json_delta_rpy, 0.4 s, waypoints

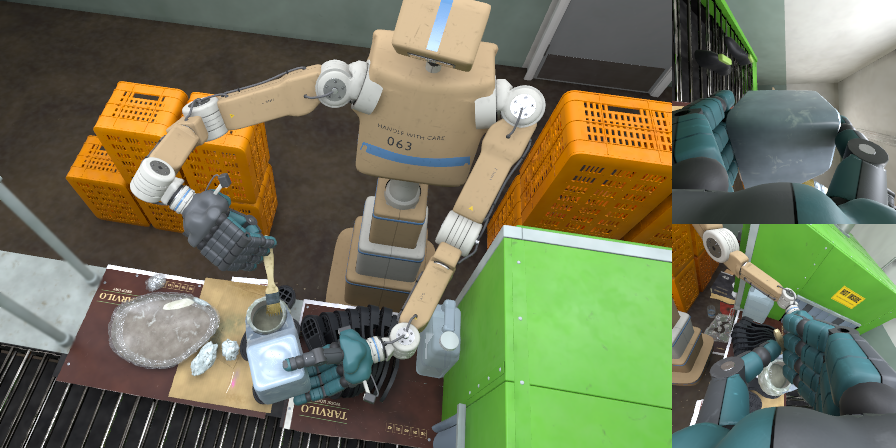R 520 -342 521, 23 85 -47, 89 1 45, 1, tips 0 -18 180, 43 9 183, 14 9 183, -14 9 183, -43 9 183. L 734 -217 341, 44 -90 -1, -2 -2 100, 136, tips 0 82 181, 43 -80 184, 14 -80 184, -14 -80 184, -43 -80 184. Camera 980 -105 1480, -50 -7 -86, -16 99 2

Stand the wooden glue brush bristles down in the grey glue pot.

{"right": {"position": {"x": -7.6, "y": -9.8, "z": -14.5}, "grip": 0.00, "thumb": {"thumb_x": 0.0, "thumb_y": 1.7, "thumb_z": -0.7}, "index": {"index_x": 0.0, "index_y": -0.6, "index_z": -0.5}, "middle": {"middle_x": 0.0, "middle_y": -0.9, "middle_z": -0.1}, "ring": {"ring_x": 0.0, "ring_y": -0.6, "ring_z": -0.5}, "little": {"little_x": 0.0, "little_y": -0.6, "little_z": -0.5}}, "left": {"position": {"x": -0.1, "y": 0.0, "z": 1.1}, "rotation": {"roll": -1.2, "pitch": 1.2, "yaw": -0.1}, "grip": 0.78, "thumb": {"thumb_x": 0.0, "thumb_y": -15.2, "thumb_z": 3.1}, "index": {"index_x": 0.0, "index_y": 7.6, "index_z": 1.9}, "middle": {"middle_x": 0.0, "middle_y": 10.3, "middle_z": 2.0}, "ring": {"ring_x": 0.0, "ring_y": 10.3, "ring_z": 2.0}, "little": {"little_x": 0.0, "little_y": 9.8, "little_z": 2.0}}}
